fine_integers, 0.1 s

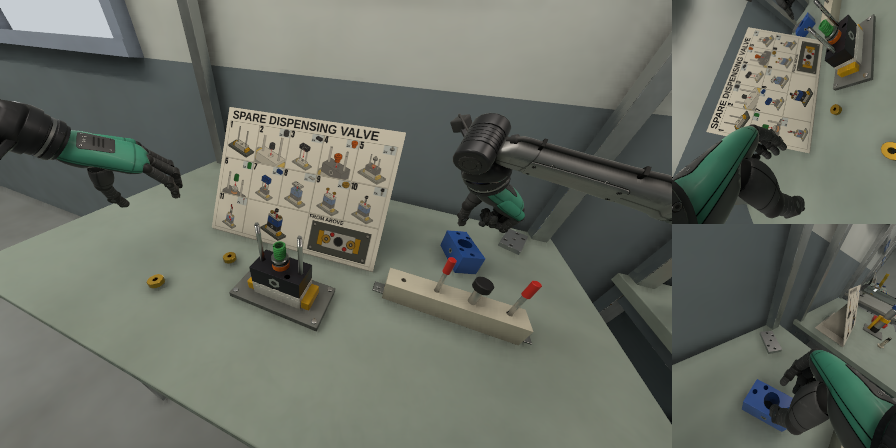R 504 -433 116, 29 -10 -95, -25 -97 2, 17, tips 15 24 124, 16 70 126, 6 43 74, -10 41 66, -21 39 60. L 672 208 136, 39 1 -92, -21 97 -8, 70, tips 15 -5 125, 21 -89 126, 4 -89 125, -12 -90 122, -28 -91 109. Base. Head -16 22. Camera 206 -25 376, 77 -25 -59, -26 -96 7
50382,-43350,11647,30209,-3759,4720,1746,1518,2401,12431,1560,6981,12598,606,4315,7389,-989,4052,6567,-2147,3888,5976,67157,20774,13592,-3169,27246,-563,6959,1519,-456,12467,2096,-8914,12561,412,-8914,12533,-1241,-8996,12157,-2760,-9105,10858,0,0,0,-2756,3773

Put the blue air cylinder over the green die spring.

50415,-44575,9323,30099,-4436,4692,1768,1531,2373,12434,1550,6953,12593,575,4345,7366,-992,4059,6545,-2142,3886,5968,67146,20786,13616,-3170,27241,-563,6970,1526,-439,12465,2093,-8929,12560,413,-8928,12535,-1245,-9007,12157,-2765,-9180,10861,-1,-13,3,-2748,3779
